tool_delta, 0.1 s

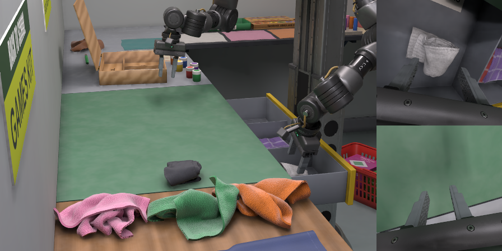R -87 555 2084, -14 99 -3, -97 -14 -17, 36. L 311 689 1579, -13 92 37, -21 -39 90, 69. Base. Camera 1437, 0 34 94, 100 1 0

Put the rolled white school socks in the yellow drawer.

R500500500 L500503489507500500503 B500500500
